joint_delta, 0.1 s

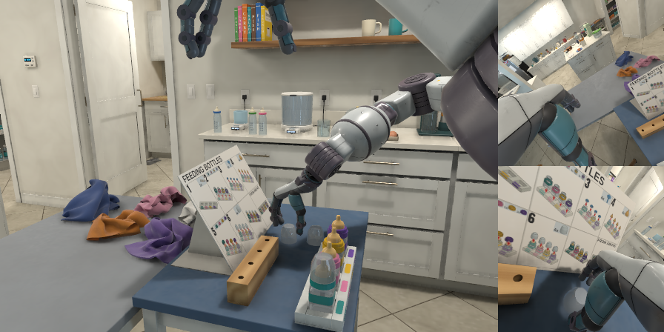R joints 112 55 -110 108 42 -72 101, 743 -315 55, 0 0 -100, 84 -54 0, 73, tips 22 12 153, 30 105 155, 5 105 154. L joints 121 46 -56 104 72 -105 49, 715 213 568, 0 0 -100, -100 0 0, 119, tips 22 14 152, 30 -130 154, 6 -130 154. Torso joints 462. Base. Camera 529 785 535, 29 -93 -25, -96 -29 -2

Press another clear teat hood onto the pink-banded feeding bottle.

R483493499489485505507490t500506500i500495500m500495500 L500500500501500500500500 B500500500
